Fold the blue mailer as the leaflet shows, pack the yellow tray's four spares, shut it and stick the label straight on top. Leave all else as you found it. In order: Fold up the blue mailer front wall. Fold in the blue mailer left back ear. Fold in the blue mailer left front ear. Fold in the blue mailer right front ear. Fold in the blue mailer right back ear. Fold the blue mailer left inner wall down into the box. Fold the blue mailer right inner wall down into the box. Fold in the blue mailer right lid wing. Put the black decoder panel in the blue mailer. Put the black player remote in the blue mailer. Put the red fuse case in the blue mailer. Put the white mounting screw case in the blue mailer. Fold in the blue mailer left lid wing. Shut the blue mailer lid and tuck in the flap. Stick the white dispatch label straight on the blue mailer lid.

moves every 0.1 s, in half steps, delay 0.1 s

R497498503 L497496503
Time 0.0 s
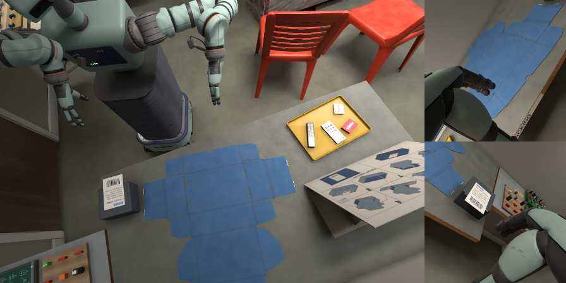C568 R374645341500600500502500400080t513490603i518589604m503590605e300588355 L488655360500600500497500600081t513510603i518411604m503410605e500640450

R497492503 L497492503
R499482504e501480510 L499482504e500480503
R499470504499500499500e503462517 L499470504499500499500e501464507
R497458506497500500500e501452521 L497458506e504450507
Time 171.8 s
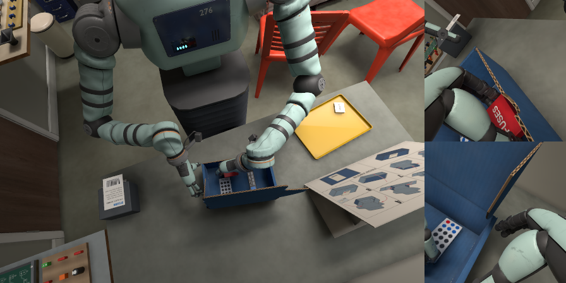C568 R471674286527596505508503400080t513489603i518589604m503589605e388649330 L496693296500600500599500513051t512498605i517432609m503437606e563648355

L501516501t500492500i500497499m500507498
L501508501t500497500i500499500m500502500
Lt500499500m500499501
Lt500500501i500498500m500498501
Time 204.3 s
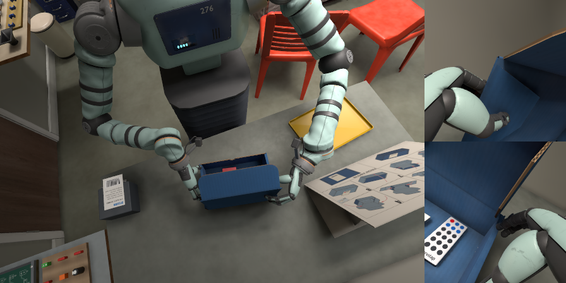C568 R472680284528596504510501401080t513487602i517590603m503589605e387648331 L524660271408536483485507599003t513468603i518452604m503452604e584641369

hold
Rt495509501 L497500494500500500500
hold
Rt495508501 L496500496m501506497
hold
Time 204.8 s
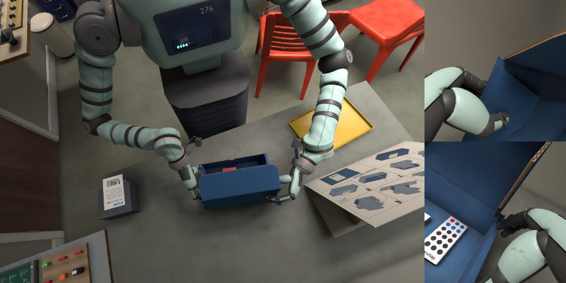C568 R471680284528596504510501401080t513488602i518591603m503589605e387648331 L524660271408536483485507599003t513468603i518452604m503452604e584641370

hold
hold
L499500496
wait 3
L496502496t499492497i500506498
L493504496500500497500t499496499i500503499m500503498
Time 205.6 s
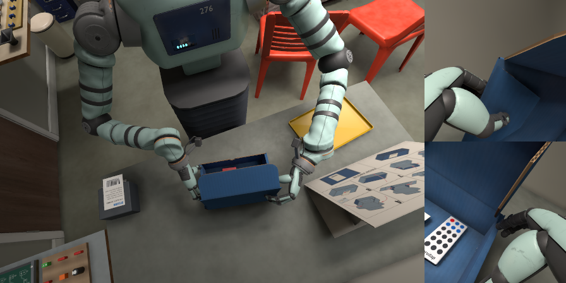C568 R471680284528596504510501401080t514488602i518591604m503589605e387648331 L524660271408536483485507599003t513468603i518453604m504452604e584641370

L494504497500502494500t500499500i500501500m500501500
L494504500501504493500t500501500i500499500m500499500
Rt495507501 L494502503501506493500i500498500m500498500
L497500503500508492500t500499500i500500499m500500499
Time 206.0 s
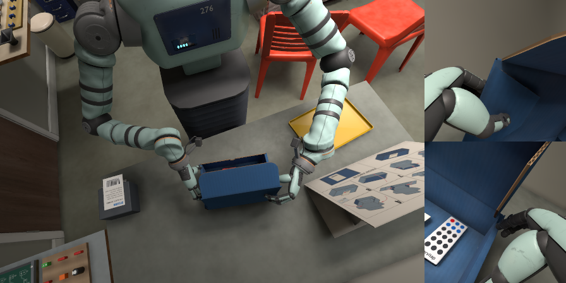C568 R472680284528596504510501401080t514488602i518591604m503589605e387648331 L524660272410540485487508599006t513469603i518451604m504451604e585640369

L499500501500510492500t500500499i499500500m500500499
L499500501500512492500t500502500i500498500m500498500
L501500501500514492500t500511501i500490501m500490501
L503500500500516492500t500508501i500493501m500494501
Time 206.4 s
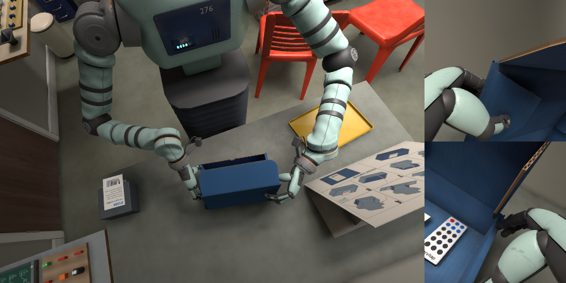C568 R471680284529596504510501401080t514488602i518591604m503589605e387648331 L524660273411545492495509599012t512472603i518448604m504448604e586639368

L504498501499516490500t500513501i500489501m500490501
L504496501497514489500i500494500m500498500
L506496500496514487500t501513500i500489499m500494500
L507498501493514487500t501508500i500497500m500498500
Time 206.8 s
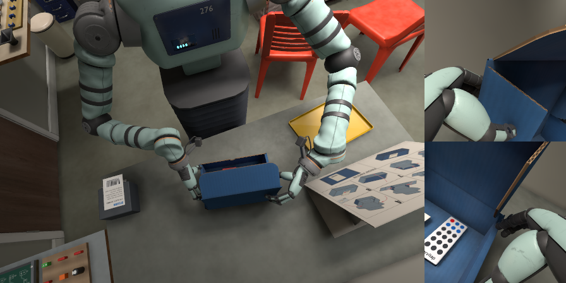C568 R471680284529596504510501401080t514488602i518591604m503589605e387648331 L526660275415552501507510599035t512485604i518436605m503439605e587637366

L508496500493512487500t501511499i500495500m500493500
L508496500493512487500t500502500i500499500m500496500
L508496500493512487500t500504500i500494500m500491500
Rt495508501 L507496499494514489500t500500501i500496500m500495500
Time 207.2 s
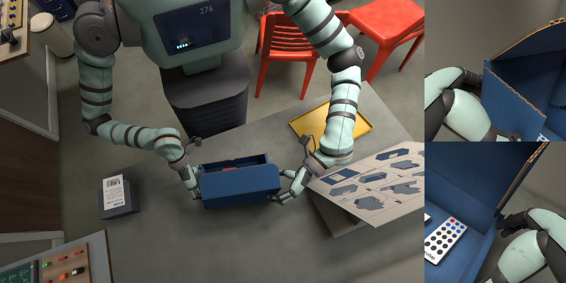C568 R471680284529596504510501401080t514488602i518591604m503589605e387648331 L528660276421560506518515597050t513494604i518430605m503432605e588635365

L509496497496516487500t500505500i500492500m500492500
L510494496494516486500t500504500i500495500
L511488494497510491500
L514476492499504496500
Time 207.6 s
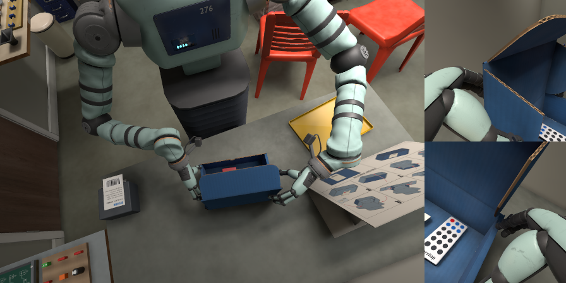C568 R471680284529596504511501401080t514488602i518591604m503589605e387648331 L530659276427568511530517594062t513498604i518423605m503424605e589632362

L517456494500502492500
L517438494502500487500
L513424496500500480500
Rt494508501i496483503 L504418499497502472500
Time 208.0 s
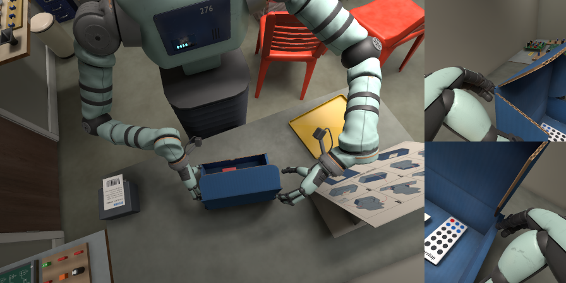C568 R471680284529596504511501401080t514488602i518591604m503589605e387648331 L534648276433573512533515593063t513498604i518423605m503423605e593625361

L496422499499504467500
L486428494499504465500
Ri496483504 L469444488499502465500
L449464483497502466500
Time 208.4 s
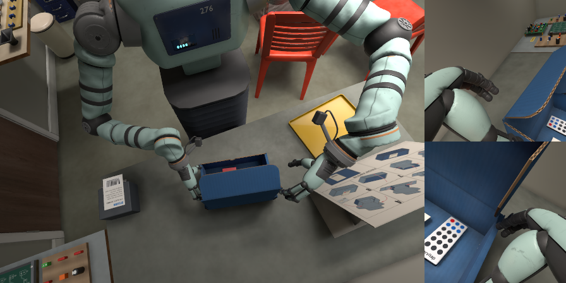C568 R472680284528596504511501401080t514488602i518591603m503589605e387648331 L533632276454588512537507592063t513498604i518423605m503423605e598608356

L432480474497504466500
L422492470499504465500
L418500471499502465500
L421504474497502466500
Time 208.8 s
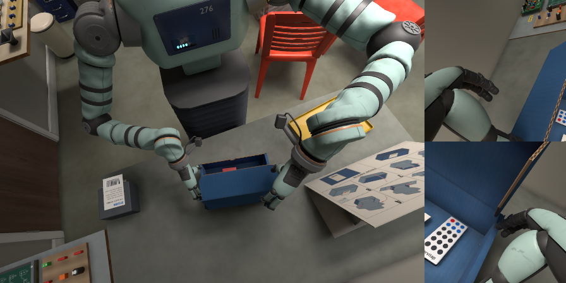C568 R471680284529596504511501401080t514488602i518591603m503589605e387648331 L519629271480597511540498592063t513498604i518423605m503423605e590598341

L431508478497502472500
L442510484499502476500
L461510488499502482500
L475508491499502490500
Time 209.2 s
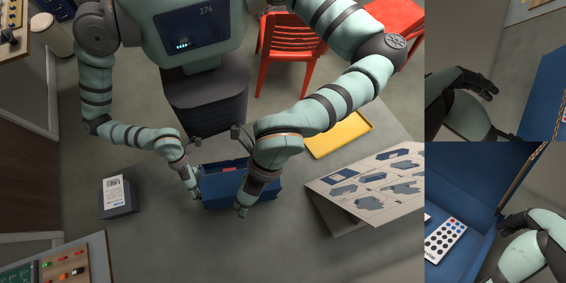C568 R471680284529596504511501401080t514488602i518591603m503589605e387648331 L505631268501600510540491591063t513498604i518423605m503423605e576592328

Rt494509501 L487504496
hold
L501500496500500500500
hold
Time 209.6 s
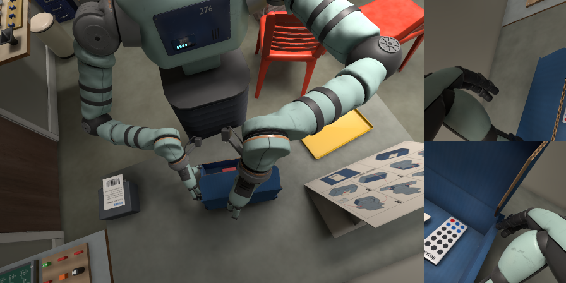C568 R471680284529596504511501401080t514488602i518591603m503589605e387648331 L503631267504599509541490591063t513498604i518423605m503423605e572592326

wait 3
Rt494509502
L500502497
Rt494510502 L499508504497500500500
L497516514496500501500
L497520523494500503500
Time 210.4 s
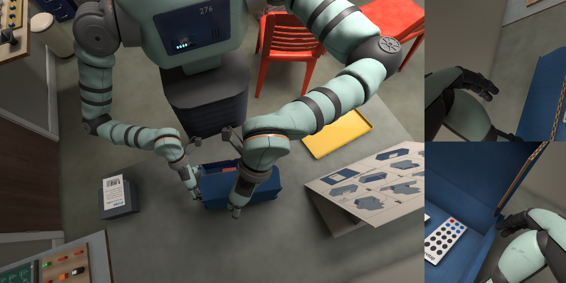C568 R471680284529596504511501401080t514487602i518590604m503589605e387648331 L503632268504600508541491591063t513498604i518423605m503423605e573592326

L497522525493500504500
L495524530489500506500
L495528535486500506500
L495540544483500508500
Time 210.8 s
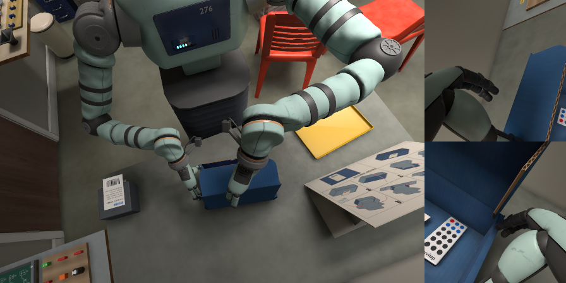C568 R471680284529596504511501401080t514487602i518590604m503589605e387648331 L502637274501600501541498591063t513499604i518423605m503423605e577597329

L494556554482500510500
L495560555479500510500
L495556549477500511500
Rt493510501 L497552540476500513500
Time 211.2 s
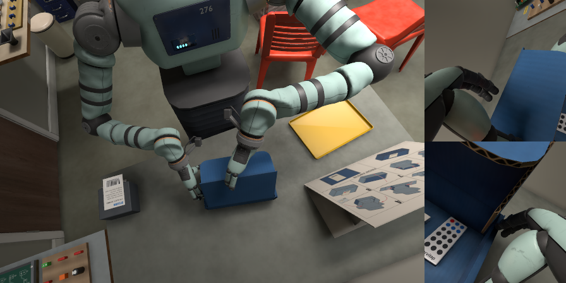C568 R471680284529596504511501401080t514488602i518590604m503589605e387648331 L501647285494599486540515590063t512499604i518423605m503423605e583609338

L498548530473500512500t501499501
Rt493509501 L500544520470500512500
L501542510470500512500
L504536501472500514500t500496501
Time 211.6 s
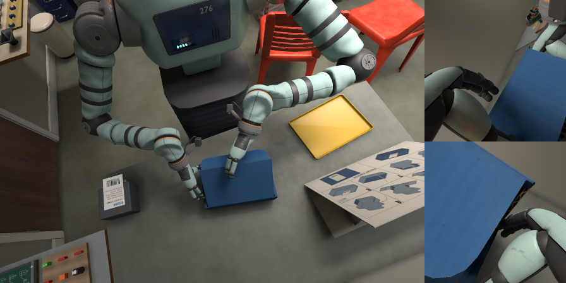C568 R471680284529596504511501401080t514488602i518591603m503589605e387648331 L501657293485593467538536585066t513501604i518423605m503423605e586626351

L504528496473500512500
L504524490477500508500t499494500
L502522487484500507500
L500522489490500504500t499494500
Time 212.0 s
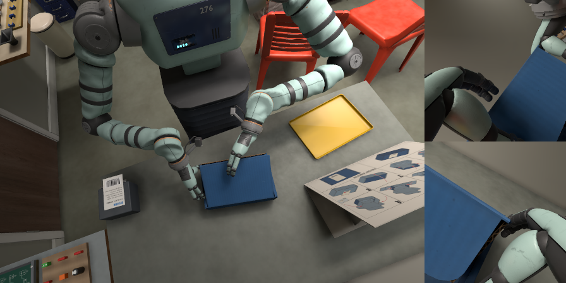C568 R471680284529596504511501401080t514488602i518591603m503589605e387648331 L501662294477583450534555576065t514501605i518423605m503423605e587636364

L499522493493500501500
Rt493508501 L500524494t499494500
L499526496t499493501
L499524496t498493501
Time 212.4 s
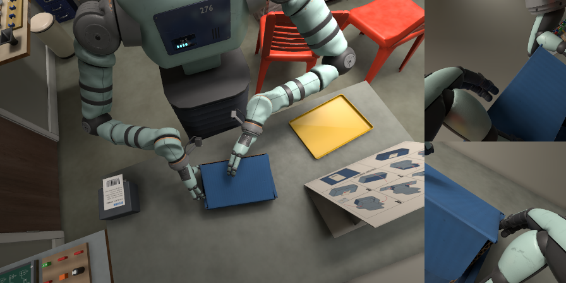C568 R471680284528596504511501401080t514488602i518591603m503589605e387648331 L501666294476580446533560573065t513500604i518423605m503423605e585639368

L499524496
L497522494504500499500
L496520493511500494500e500490480
L497514491511500494500
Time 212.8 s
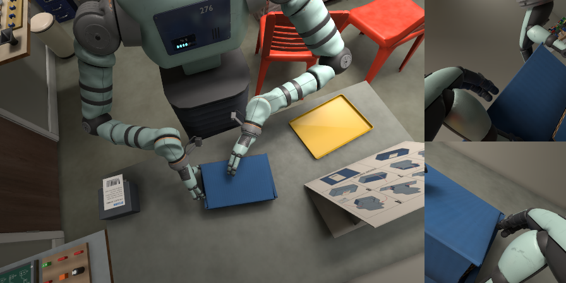C568 R471680284528596504511501401080t514488602i518591603m503589605e387648331 L501671295476581447533559574063t512498605i518423605m503423605e584641370

Lt500495500
hold
hold
Lt501496500
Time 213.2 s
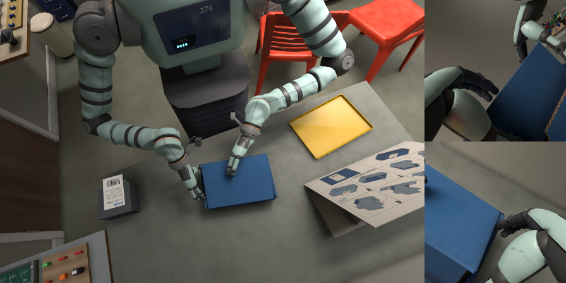C568 R472680284529596504511501401080t514488602i518591603m503589605e387648331 L501672296478584451534554577062t512497605i518423605m503423605e585640367

Lt501497500
hold
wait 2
Lt501497501
hold
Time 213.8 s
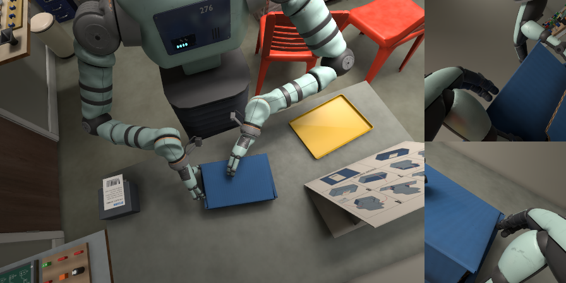C568 R472680284529596504511501401080t514488602i518591603m503589605e387648331 L501672296478584451534554577063t512498604i518423605m503423605e585640367

hold
L499506487511500494500
L496510484523500489500
L493508482528500486500t500496500
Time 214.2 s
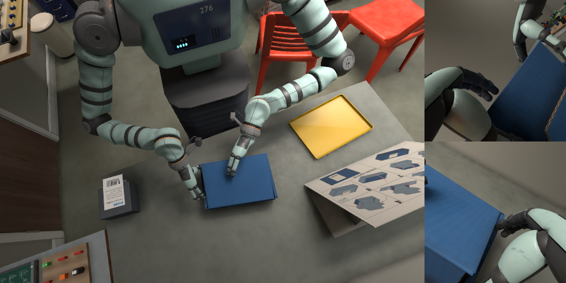C568 R472680284528596504511501401080t514488602i518591603m503589605e387648331 L501673295479586454535551579064t513499605i518423605m503423605e585639365

L493506482533500485500t500499500i500497500m500497500
L496506490533500485500
L499508499528500486500
L499512501527500488500t499500501i500496500m500496500
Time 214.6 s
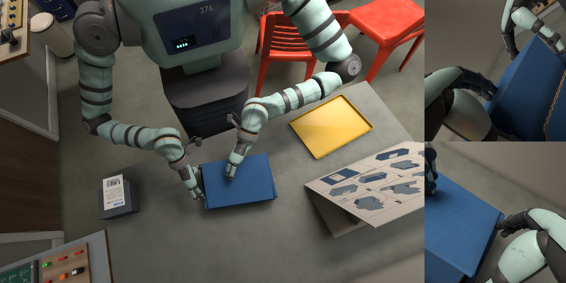C568 R472680284528596504511501401080t514488602i518591603m503589605e387648331 L500674295488596474539529587069t514502604i518420605m503421605e583632354

L500514500527500488500t498499501i500498500m500498500
L500512500527500488500t498505500i500495500m500494500
L500512500524500487500i500494500m500494500e488476465
L499510499520500492500t500504499i500494499
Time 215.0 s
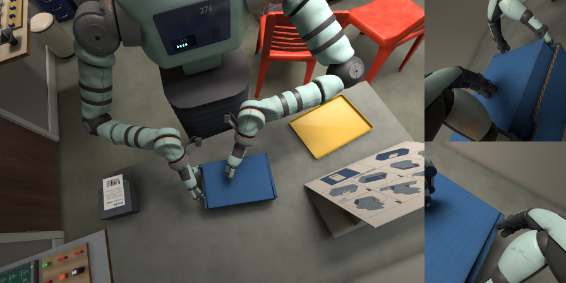C568 R471680284529596504511501401080t514488602i518591603m503589605e387648331 L500676297496600492541509591073t513502605i518417605m503416605e581628347

L499508496516500493500i500499500
L500510494511500494500i500502501
L500510494509500497500t500501500
L500508494
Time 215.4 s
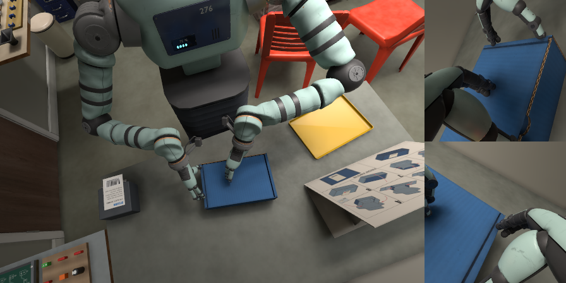C568 R471680284529596504511501401080t514488602i518591603m503589605e387648331 L500678298502600503541496591081t513506604i518413605m503413605e579625343

L500510497m500499500
hold
L501510496m501500501
Lm501501501
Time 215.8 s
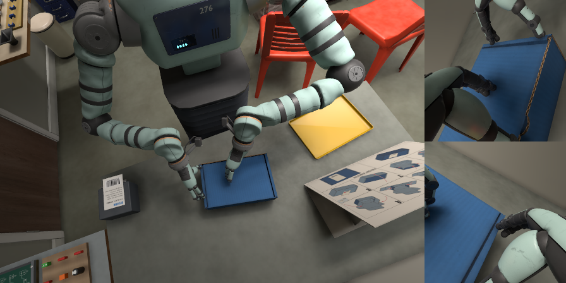C568 R471680284529596504511501401080t514488602i518591603m503589605e387648331 L500679298502600504541496591081t512507604i518414605m503412604e578625343

hold
Lm500501502
Lm500502502
hold
hold
Rt494508501 Lm500502502
hold
Lm500503502
hold
hold
hold
Lm500503501
hold
Lm500504501
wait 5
R500506500 L500498497t500502499i500498499m500502501
R500486500 L500488497
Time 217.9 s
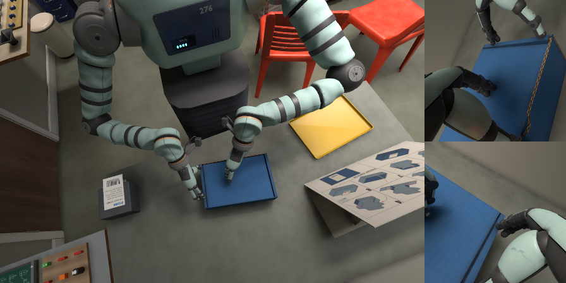C568 R471680284529596504511501401080t514488602i518591603m503589605e387648331 L500678297501600503541497591080t512507604i518414605m503414605e579625343

R501484499i498485503 L500488497m501501501
Rt503497501 L500492503i500499500m500498500
Rt504495501i501505499 Lm500497499
Rt504496500i502512498 L500496506
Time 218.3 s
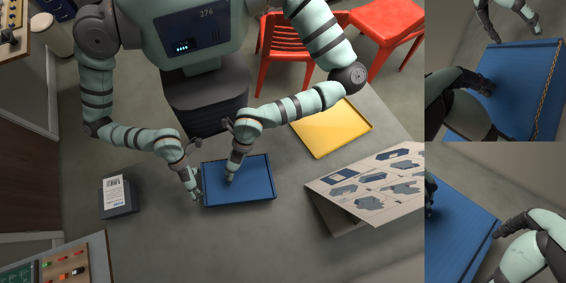C568 R471678283527596505510503401075t508494603i515575607m503589605e387649330 L500677296502600505541494591081t512509603i518412604m504415606e579624342

Rt502498499i503513497
Rt501498500i502508498
R499498501 L501500501
R497496506 L501498504
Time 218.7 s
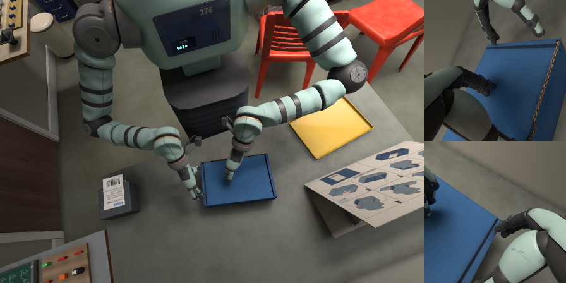C568 R471678284527596505510503401080t512490603i517587605m503589605e388648330 L500677297502600505541494591081t512509603i518412605m504412605e579624342

hold
hold
hold
hold
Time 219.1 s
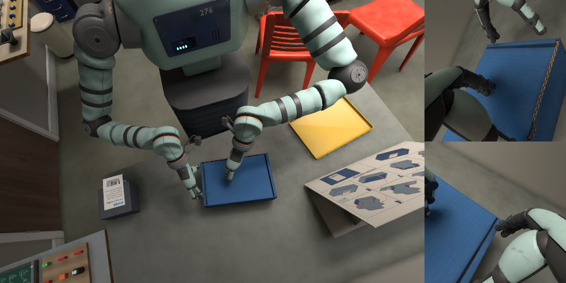C568 R471677284527596505510503401080t512489603i518589604m503589605e387648330 L500677297502600505541494591081t512509603i518412605m504412605e579624342

R501498501
R501486501e513504518 L500486503e497500508
R501470501e524502538 L500470503e493494518
R500456503e528490546 L500456503e491484523
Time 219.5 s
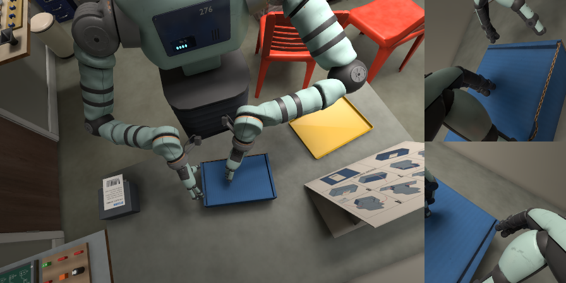C568 R471675284527596506510503401080t512489603i518589604m503589605e388649332 L501675297502600505541494591081t512509603i518412605m504412605e579624343

R499448504e532484544 L499448504499500499500e491476520
R500446503e534482540 L499446504e491472517
R501454501e531478534 L501454501e493472515
R500462500e527476533 L500462500e493474515
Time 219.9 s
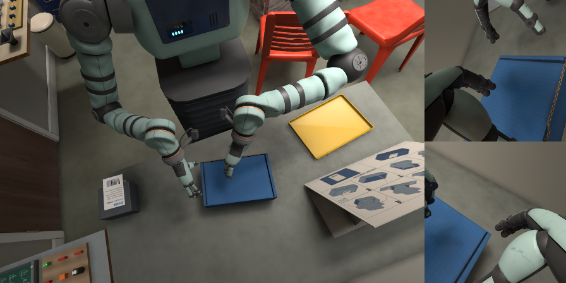C568 R471664284527596506511503401080t513489603i518589604m503589605e395646341 L500663298503600505541494591081t512509603i518412605m504412605e577619347

R499464501e529476536 L500464500e491478517
R500472503e529476538 L499472501e491482520
R500486503e529490536 L500486503e491496517
Re521502521 Le496506510
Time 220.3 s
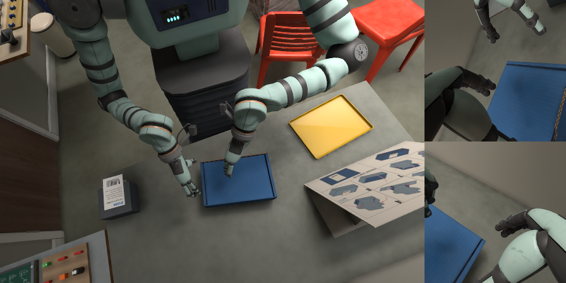C568 R471657284527596506511503401080t513489603i518589604m503589605e402641349 L500656297503600505541494591081t512509603i518412605m504412605e575613350

hold
R500498500
hold
hold
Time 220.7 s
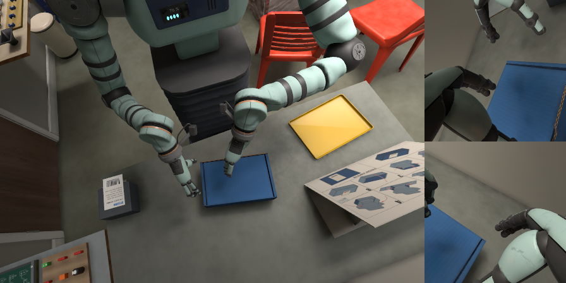C568 R471658284527596506510503401080t513489603i518589604m503589605e404641352 L501657297503600505541494591081t512509603i518412605m504412605e575614352

hold
hold
hold
hold
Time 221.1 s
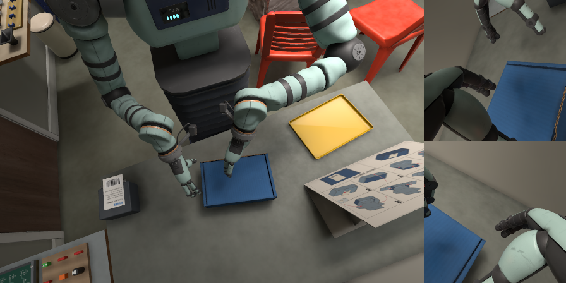C568 R471658284527596506510503401080t513489603i518589604m503589605e404641352 L501657297503600505541494591081t512509603i518412605m504412605e575614352

R496496501496496501500t500506501i500496501m500498500 L504500499500506500500t500496501i500502500m500502500
R490496504494490503500t500512501i500490501m500492500 L511502494499512501500t500489501i500507501m500508500
R486498508491484506500t500516501i500485501m500488500 L521504490500518503500t500485501i500512500m500512500
R480498508487478510500t500514500i500488500m500488500 L530506488501526501500t500487500i500512500m500512500
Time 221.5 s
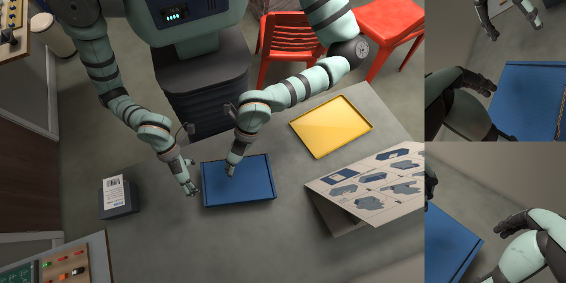C568 R470658284525597504516500401073t513497604i517581605m503584605e402641351 L502658296502600504546495588072t512502604i518417606m504417605e576613352

R476498510484474510500t500513500i500489500m500488500 L536508482499532501500t500489500i500511500m500512500
R473500510484472510500t500513500i500489500m500488500 L540510481499536501500t500489500i500512500m500512500
R473500510483470511500t500506500i500488500m500488500 L540510481499536501500t500492500i500510500m500511500
R472500508483470511500t500504500i500495500m500489500 L541510479499536501500t500495500i500505500m500505500
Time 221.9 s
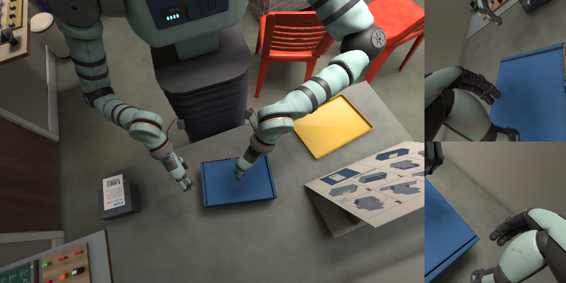C568 R464658286517598497536490407042t513513604i517566606m503569605e391637351 L511660292502600504567495574043t512488605i518433606m504432605e582607352

R470498510483470511500t500503500i500496500m500495500 L541508479499536501500t500499500m499500500
R472498511483470511500m500496500 L541510479499536501500t501493499i500505499m500501499
R473500510483470511500t500501500i500499500m501500500 L541510479499536501500t500499500i500502500m500501500
R473500510483470511500t500504499i500496499m500497499 L541508479499536501500t501493499i500506499m500504500
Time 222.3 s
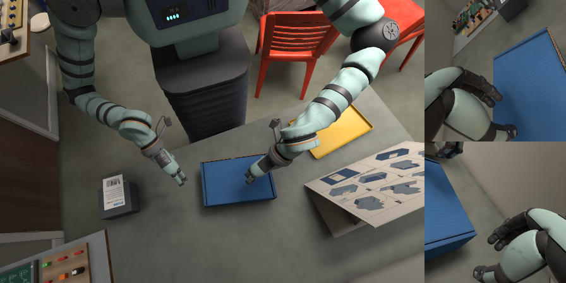C568 R458658287510599486557483420032t513516604i517561606m503561605e379631351 L520663287502600502585497553033t513482604i518438605m503436605e585601351

R472500511483470511500t500501500i500499500m500499500 L541508479499536501500t500502500i500499500m500501500
R472500511483470511500t500504500i500497500m500499500 L540510481499536501500m500501500
R470500510483470511500t500500501i500501500 L536510482499534501500
R470500510483472511500 L533508485499530501500
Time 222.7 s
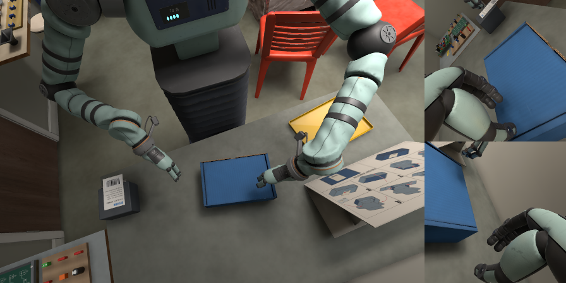C568 R451659289506597475576479438027t513519604i517559605m503560605e368622350 L529666282501600501596499529032t513483604i518438605m503438605e583602349

R472500511483472511500t500499500 L523504489499522501500
R473500510483470511500 L514500494499514501500
R472500511483470511500 L508498500
R472500511483470511500 L503498503499502499500
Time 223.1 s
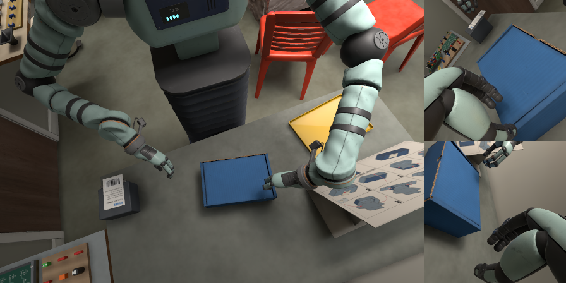C568 R445659290505593463589479460029t513519604i517560605m504560605e359612349 L533667279499600501599501514033t513483604i518438605m503438605e579603346

R472500511483470511500 L500498503
R472500508483470511500
R470502510483470511500
R470502510483470511500
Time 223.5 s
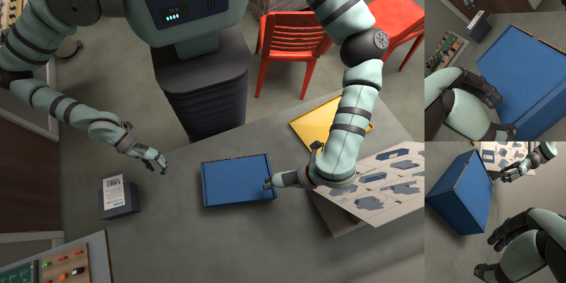C568 R438660292507588452597484484029t513518604i517560605m504560605e353600347 L533667279500600500599500514033t513483604i518438605m503438605e579603346

R472500511483470511500
R472500511483470511500
R473500510483472511500
R470502510483472514500
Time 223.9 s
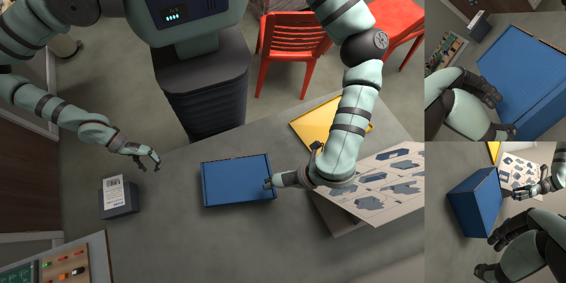C568 R432661293512581443599492509029t513518604i517560605m504560605e349589344 L533667279500600500599500514033t513483604i518438605m503438605e579603346

R470504510484472515500
R470504510484474518500
R469506511484478521500
R467506512484480524500
